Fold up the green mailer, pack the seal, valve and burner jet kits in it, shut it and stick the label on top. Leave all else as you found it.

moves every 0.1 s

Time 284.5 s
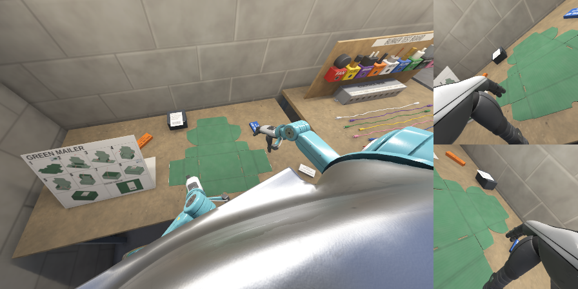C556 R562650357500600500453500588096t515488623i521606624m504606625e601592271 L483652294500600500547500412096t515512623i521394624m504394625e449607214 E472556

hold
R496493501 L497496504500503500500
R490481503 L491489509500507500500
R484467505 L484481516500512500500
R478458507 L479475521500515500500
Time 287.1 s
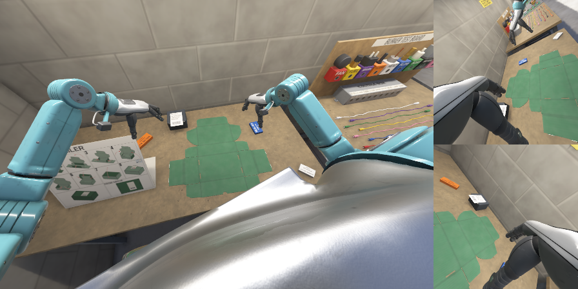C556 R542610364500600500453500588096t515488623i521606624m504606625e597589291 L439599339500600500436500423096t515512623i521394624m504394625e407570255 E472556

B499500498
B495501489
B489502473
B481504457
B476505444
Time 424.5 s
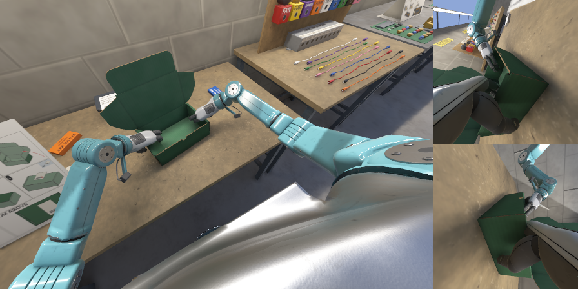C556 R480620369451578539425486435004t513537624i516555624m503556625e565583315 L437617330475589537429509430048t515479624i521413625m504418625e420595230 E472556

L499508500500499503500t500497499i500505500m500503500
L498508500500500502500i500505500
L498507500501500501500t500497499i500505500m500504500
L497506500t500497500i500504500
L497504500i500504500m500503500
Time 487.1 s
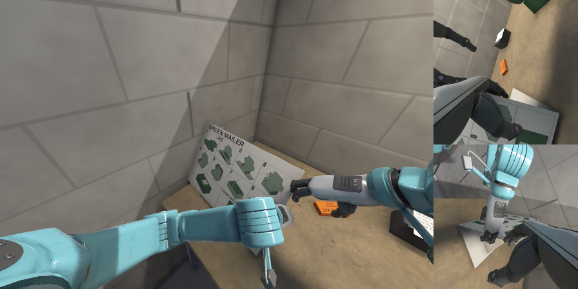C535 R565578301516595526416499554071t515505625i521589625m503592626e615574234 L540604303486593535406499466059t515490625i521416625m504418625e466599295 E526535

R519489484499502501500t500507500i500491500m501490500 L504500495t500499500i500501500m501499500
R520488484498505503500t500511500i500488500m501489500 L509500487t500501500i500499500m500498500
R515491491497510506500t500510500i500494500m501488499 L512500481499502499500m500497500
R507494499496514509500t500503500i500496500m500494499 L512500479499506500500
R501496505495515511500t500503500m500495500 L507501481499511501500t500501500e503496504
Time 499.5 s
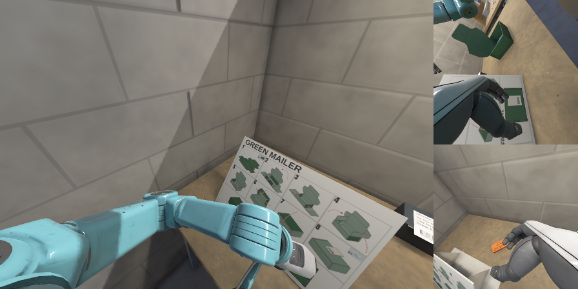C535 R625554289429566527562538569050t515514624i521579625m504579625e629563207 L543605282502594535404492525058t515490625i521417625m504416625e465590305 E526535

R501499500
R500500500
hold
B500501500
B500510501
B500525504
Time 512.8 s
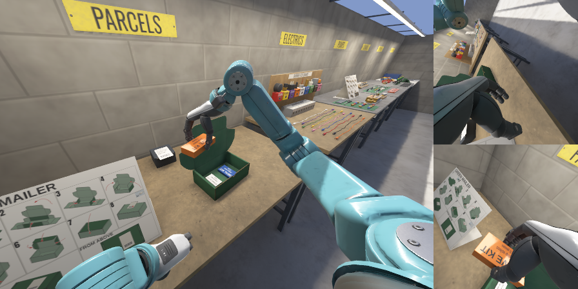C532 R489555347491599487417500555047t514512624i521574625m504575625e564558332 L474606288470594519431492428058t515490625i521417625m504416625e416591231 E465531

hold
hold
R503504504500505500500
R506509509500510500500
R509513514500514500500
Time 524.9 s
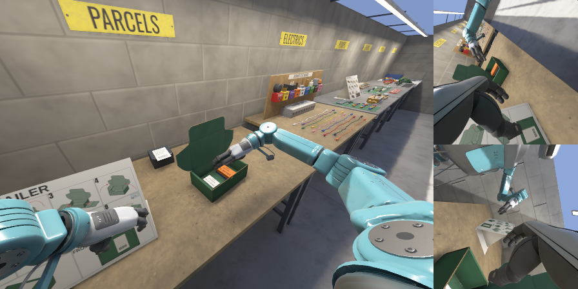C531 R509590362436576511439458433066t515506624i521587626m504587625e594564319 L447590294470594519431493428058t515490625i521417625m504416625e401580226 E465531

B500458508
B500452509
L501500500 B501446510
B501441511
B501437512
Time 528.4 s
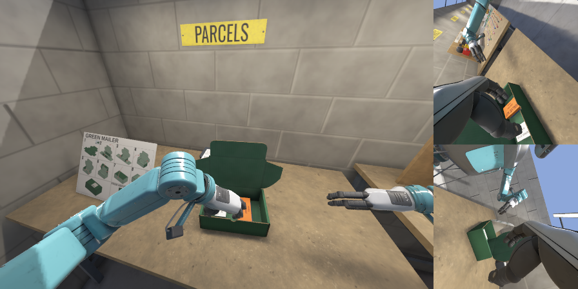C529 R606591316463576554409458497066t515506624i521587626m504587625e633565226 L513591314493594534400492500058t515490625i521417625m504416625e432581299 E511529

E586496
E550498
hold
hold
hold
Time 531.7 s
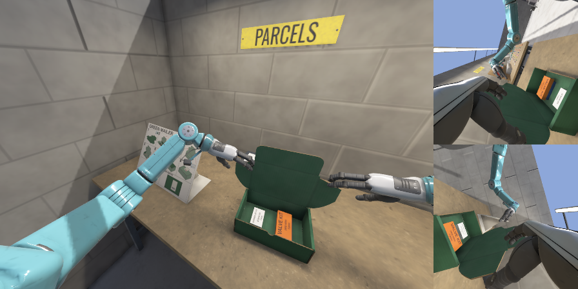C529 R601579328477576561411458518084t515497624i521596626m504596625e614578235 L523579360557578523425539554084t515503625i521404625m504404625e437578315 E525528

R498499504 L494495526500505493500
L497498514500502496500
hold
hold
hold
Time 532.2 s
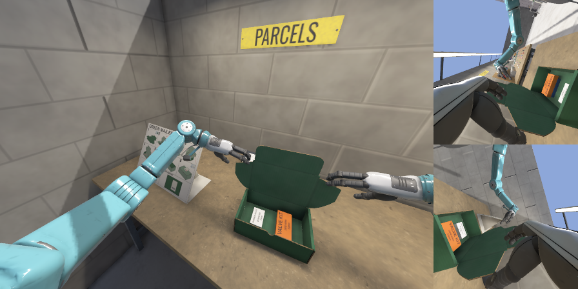C529 R601579329477575561411458518084t515497624i521596626m504596625e613577236 L523578365562575521429543556084t515503625i521404625m504404625e441575317 E525528

hold
R500501503500497500500 L500502503501502500500
R500503507501495500500 L502504505501505499500
R501505513502492500500 L506505509501508499500
R502507516503490500500 L510506512502510498500
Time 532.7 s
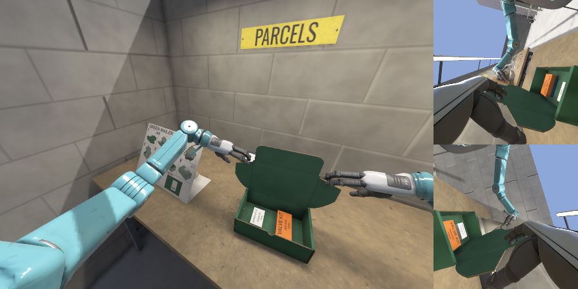C529 R601580332471574561410457510084t515497624i521596626m504596625e612574241 L524580368565574517435543563084t515503625i521404625m504404625e445573318 E525528

R503507517503489500500 L511506513502510498500
R501506515502490499500 L511506510502509498500
R489504512501494499500 L516505499501506499500
R478504509500499500500t501503500i500498500m500498500 L520505489500501501500t500498500i500503500m500503500
R481505505498506501500t501505500i500496500m500496500 L516504489499494502500t500496500i500504500m500504500
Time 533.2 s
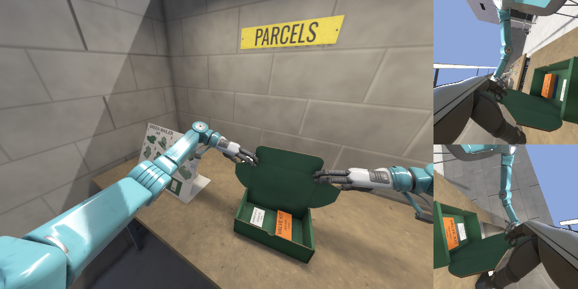C529 R595583339465573559410457499081t515499624i521595626m504595625e606566252 L533583368567573512442543570081t515502625i521406625m504405625e458565320 E525528

R489504501497512502500m500495500 L508503493497488501500t500496500i500505500m500505500
R494503497499515503500t500499500i500496500m500495500 L501502494497486499500t500496500i500505500m500505500
R495502495501515504500t500501500i500499500m501500500 L499502493497485496500t500495501m500501500
R496502494502515505500t501512501i500495501m500497500 L499503493497485495500t501484501i499509501m500504500
R496503494502515505500t503525500i500488500m500494499 L499503493497485495500t502473499i499515500m499508499
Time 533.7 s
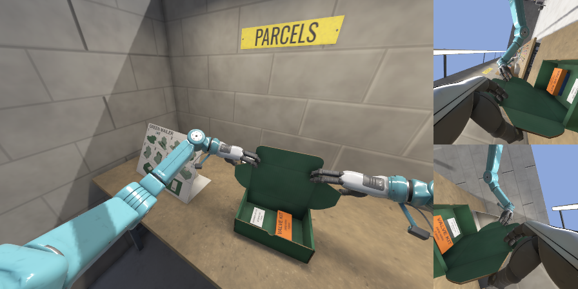C529 R593584337477571566415452522071t513504625i521589626m505591625e608581240 L533584365565571525428548551066t513493625i521416626m505410625e447580315 E525528

R496504495502516506500t503531498i500483500m500490499 L500503493497484495500t503473498i499515499m499509499
R495503496502516506500t503528496i500483498m500489499 L500503494496483495500t503475495i500515497m499513498
R494502496502516506500t502514497m500491499 L500502494496483495500t502491498i500504499m500507500
R494502496502516506500t502502499i500498499m500496500e498516477 L501502494497484495500t501501500i500498501m500503501
R494502497501516506500t501496500i500504500m499500500e498513481 L502502493497485496500t501506501i500493501m500499501
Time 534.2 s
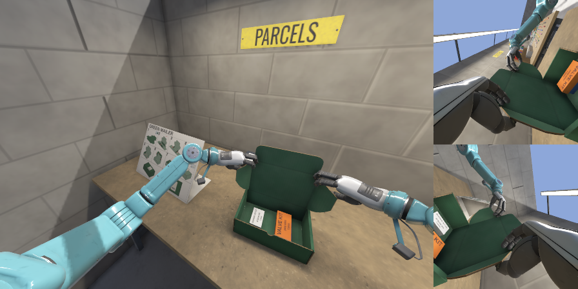C529 R591585335490568573430443543032t514528623i521571624m505579624e607592228 L533585362562568540421556525034t513473623i520428625m505421625e437590307 E525528

R493503498500515505500t501488502i500509501m499503501 L503503493496486497500t502512502i501491501m499497501e489509490
R493504499499514504500t502484502i500510501m499504501 L503504494496487498500t502515501i501491500m499496500
R493504499499513504500t502491501i500503500m500499501 L503504494496487498500t502508501i501498501m500501501
R493504500499512504500t502494500i500501500m500500501 L505504494496487498500t502505500i500499500m500501501
R493504501498512504500t503497500 L506503495496488498500i500501500
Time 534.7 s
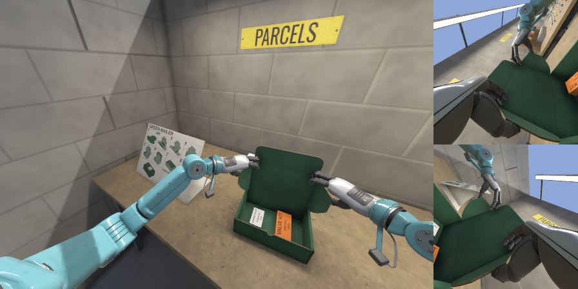C529 R588586334503568573446440559050t513513624i521579625m504578625e603598223 L534586359554569549420560503051t514487624i521420626m504421625e435595302 E525528

R493503501498512504500 L506504495496489499500
R493504502498512504500t502500500i500497500m500499500 L506504495496489499500t502500500i500503500m500502500
R491506503497512504500t502508500i500496500 L508506494495488500500t502492500i500504500
R488508504496511503500t502516498i500491499m500496499 L510507494495489501500t503484499i500509499m500505499
R489507503496503499500t503525496i500487498m500494499 L509507495498496504500t504475496i499514498m500507498
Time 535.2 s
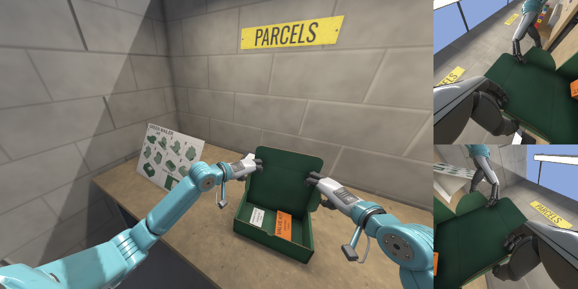C529 R584588335512572569462440570043t513518624i521575625m504577625e592605225 L537588357545572553422560485042t513482624i521425625m504424625e444603295 E525528

R492506502496494495500t504526494i500486497m500492499 L506506495502505506500t504474494i499515497m500508498
R495503501497492494500t503516496i500492498m500496499 L504504496503508506500t501507501i500494501m500498501
R497501500499495496500t501488503i500508502m500501501 L502501498502505503500t500513503i501492502m500498502
Rt500480505 Lt500516503m500498501
Rt500479504 Lt501509501
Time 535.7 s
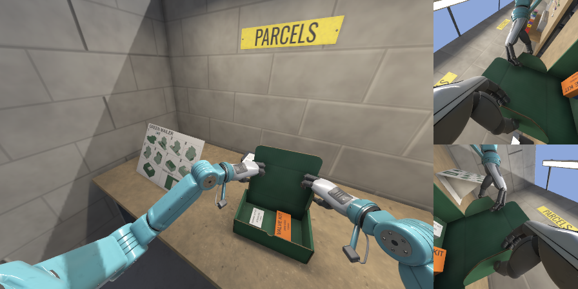C529 R582590335512573567452445569036t515521625i521572625m504572625e595603226 L539590355543573552417555492040t514482625i521427626m504427625e443600298 E525528

Rt501488501
R500500500t501494500 L500500500
Rt501499500 Lt502499500
Rt502502500 Lt502497500
Rt502504500 Lt502495500
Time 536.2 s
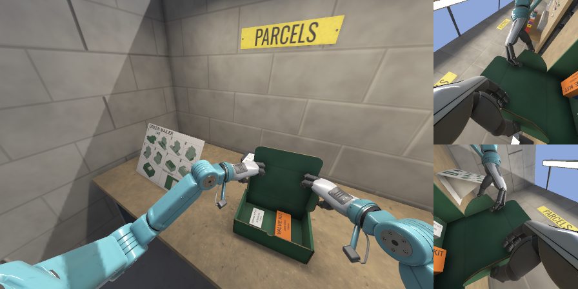C529 R582590335512574567452445569045t514513625i521573625m504572625e595603226 L539590355543574552417555492043t515485625i521427626m504427625e443600297 E525528

R500501500500498499500t501501499i500496500m500497500 L501501500501502501500t501498500i500503500m500504500
R499502500498494496500t501508499i500496499m500499500 L501502499502506504500t501492499i500504499m500502500
R497503500497491494500t502517497i500491498m500496499 L501503498503509506500t501483497i499510498m500504499
R497503499497489494500t503527494i500486496m500494498 L501504497503511507500t502473494i499514496m500506498
R497503498497489494500t502521496i500490498m500495499 L501503497503512507500t502480495i499510497m500505498
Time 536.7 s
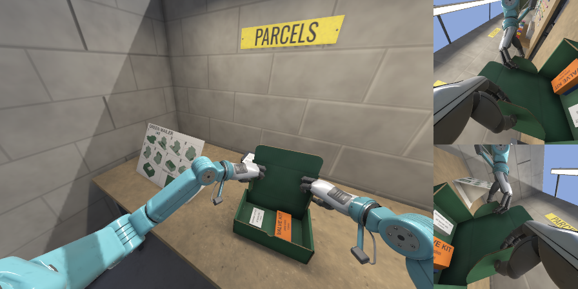C529 R581591335510575566441451564024t515526623i521563623m504568624e600599226 L539591354544575550413549503022t515472623i521438623m504432624e440596301 E525528

R498502497497487493500t502517496i499492498m500496499 L499502497504513507500t502483494i500508497m500504498
R500502497496486492500t501505499i499500500m500499500 L497502498504513507500t501495498i500501500m500500499
R501502497496487492500t501506497i500498499m500499499 L496502498503513507500t501496500i500503501m500504501
R502503497497488493500t500500499i500502500m500501500 L496502499503512507500t500499501i500501501
R502503497497489494500t501504499i500499500m500499500 L497503500503511507500t501497500i500503500m500505500
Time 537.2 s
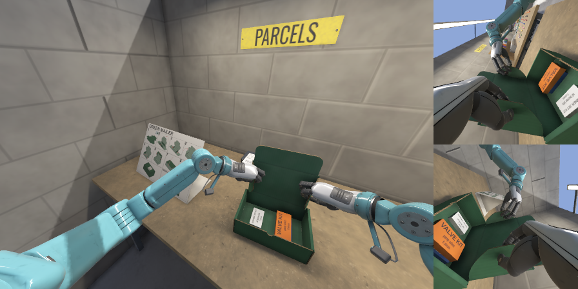C529 R581593333505578563420465550008t516538620i520557622m504565623e607592229 L537592353545578544411535529004t516461621i520444623m504438624e438589308 E525528

R503502497497491495500t501505499i500499500 L497503501502510506500t501494499i500505499m500505499
R502502498497492495500t502513496i500489498m500490499 L497503501502508505500t501493498i500506498m500505499
R502502499498494497500t501513496i500489497m500490498 L497503501501505504500t501493498i500508498
R502502499i500489497m500491499 L498503502t501491497i500510497m500504499
R502502500t501513495i499487495m500494499 L499503502500501501500t501490497
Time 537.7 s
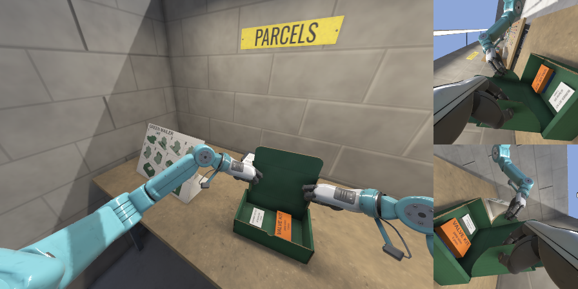C529 R582593332503580561414471542000t516542620i521554623m504555622e609588230 L536593353544580542412528539000t516459621i521445623m504444622e438585311 E525528

Rt502514494i499486495 Lt501488496i499511496m500504500
R501501501t502516494m500495499 L500502501t502487495i499513495
R501500500i499486495m500495499 L499501500t502485494i499514494m500505499
R501500499t502518493i499485494m500494498 Lt502484493i499515494m500505498
Ri499484493 L500501500t502482493i498515494m500506498
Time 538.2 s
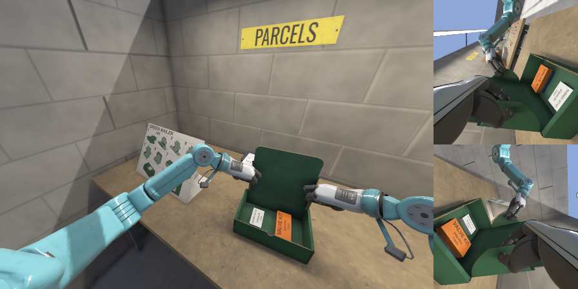C529 R582593331503580560414471542000t516541621i522553624m504554624e610588230 L535593353544580542412528539000t516459621i523447624m504446624e437585311 E525528

Rt502520492i499484493m501493498 Lt502480491i497516493
hold
R500501501
hold
Rt502522490
hold
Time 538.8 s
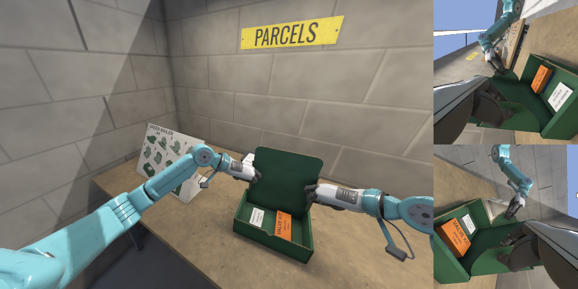C529 R582592331503579561414471542000t517540622i525551624m505553624e610588230 L535593353544580542412528539000t514459622i517447624m504446624e437585311 E525528

R499502500500500499500
R498503498503500498500 L499502499502500499500
R496505496508500496500 L497503497504500498500
R494508493513499494500 L496506493507501496500
R493511490516498492500t503522489i494484492 L495508491508503495500
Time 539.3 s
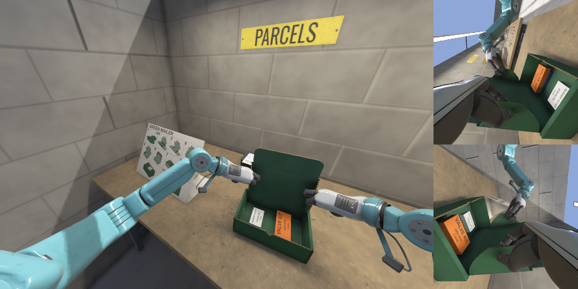C529 R581593330508572569412472539000t517540622i525551624m505553625e609591225 L534594352546576546413528541000t514459622i517447624m504446624e434587309 E525528

R494513489517497492500 L495510490509504495500
R495514490518496491500t503521490 L495510491509503496500
R496513492515496492500 L495512491510504496500
R497512493512497493500 L494513491511505496500
R498510495510498493500 L493514492511506497500
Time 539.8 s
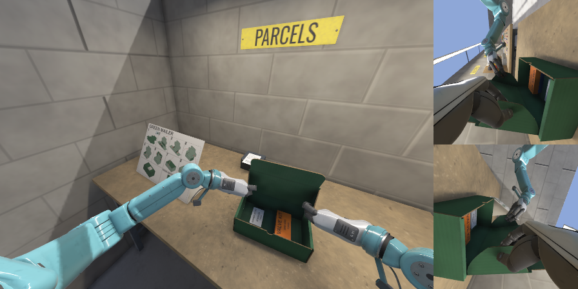C529 R579598325512548587407476526000t518540622i524552624m505553625e608598212 L531599346556561556419526553000t513459622i517447624m504446624e427592302 E525528

R499509496510498493500 L493514494510507498500
R499508496510497494500 L493515496510508498500
R500507496509496494500 L492515496510508499500
R500506496508496493500 L494512498507506500500
R500506496508497493500
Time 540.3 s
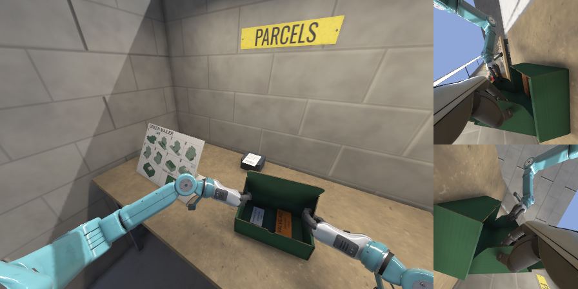C529 R579601322512532594403484517000t518540622i524552624m505553625e608599205 L528603344565550558427518566000t513458621i517447624m504446624e421594297 E525528

R500506495508497494500 L500505500t506481492i503517492
R501507495508496493500
R501507496508496493500 L500503501499500500500
R501507496508497493500i495482491m500494496
R500506497505498495500
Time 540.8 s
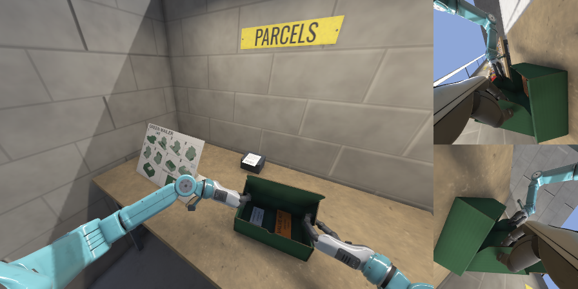C529 R580604320509517598401493510000t518540622i523552624m505553625e605602201 L528604344565550557427518566000t514459622i519447624m504446624e421594297 E525528

hold
hold
Lt504484493i501514493m501505497
Lt502493498i501506498m500502499
Lt499500500i499500500m500499500
R500501500 Lt499501500i498499500
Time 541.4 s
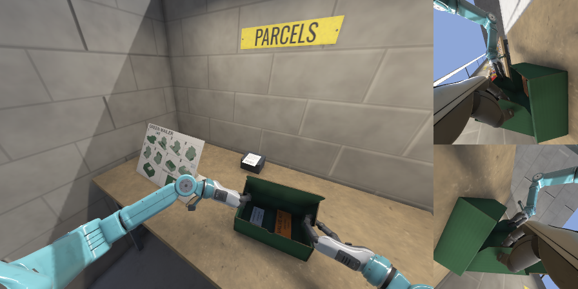C529 R580604320509517598401494510000t518540622i523552624m505553624e604602201 L528604344565550557427519566000t515460622i521446625m504445624e421594297 E525528

Lt499501500i499498500m500498500
Lt500502500i499498500m500498500
Lt500504500i499495500m500495500
Lt500512501i500490500m500490500
Lt500513502i501491501m500491501
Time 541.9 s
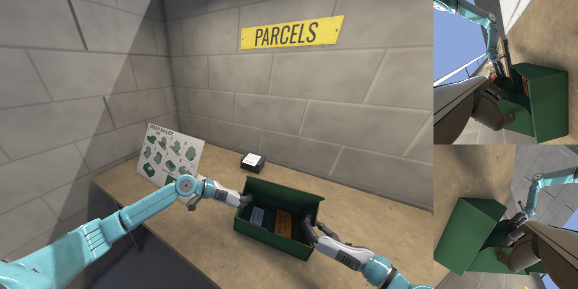C529 R580604320509517598401494510000t518540622i523552624m505553624e604602201 L528604344565550557427519566016t514469623i519438625m504437624e421594297 E525528

Lt501508502i502493501
hold
hold
L500500499
L496499492
L491498483
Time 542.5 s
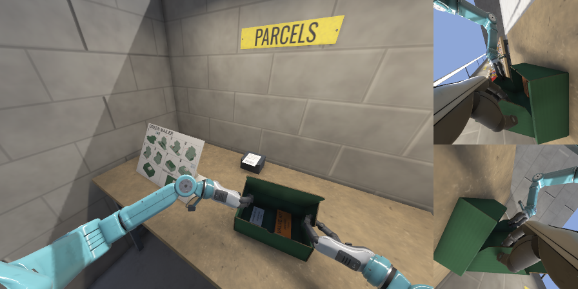C529 R580604320509517598401494510000t518540622i523552624m505553624e604602201 L527604343565550557427519566026t515474625i521433626m504433625e420594297 E525528

L484493479498499500500
L478487481495498500500
L474481490491495500500
L473476499486493500500
L475473505483492499500
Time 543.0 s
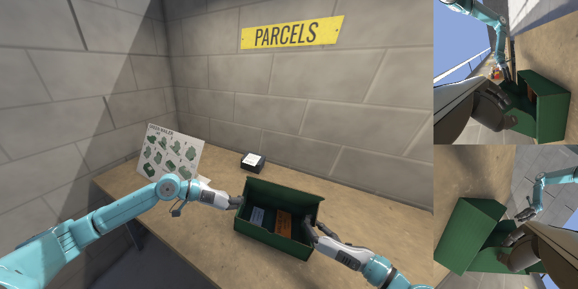C529 R580604320509517598401494510000t518540622i523552624m505553624e604602201 L517598336562556556424524560026t515474625i521433626m504433625e408589293 E525528

L478473506483491498500
L486473505483492498500
L494473504482493497500
L502473504482494496500
L507473504482494495500
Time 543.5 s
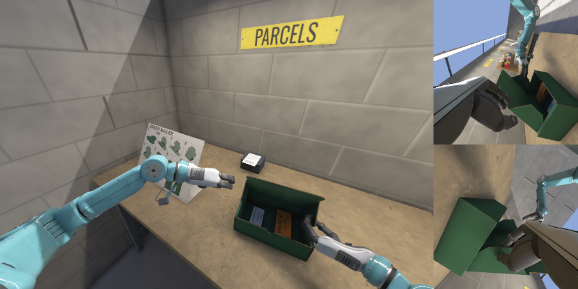C529 R580604320509517598401494510000t518540622i523552624m505553624e604602201 L510583338557570542418545535026t515474625i521433626m504433625e404581296 E525528

L510473503482495494500
L511474503483495494500
L511475503483495494500
L512474503482494494500
L515475501482494494500
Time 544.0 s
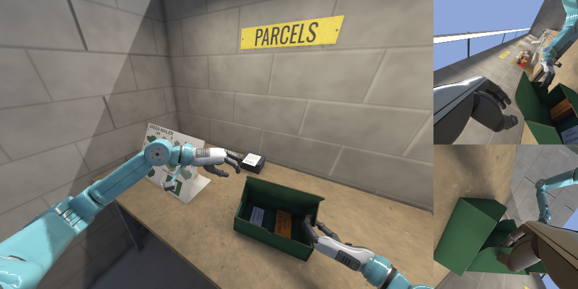C529 R580604320509517598401494510000t518540622i523552624m505553624e604602201 L516569339562575524421561510026t515474625i521433626m504433625e411580303 E525528

L520476500483494494500
L530480496485492495500
L540485492487491496500
L548490489490491496500
L552495487493491497500
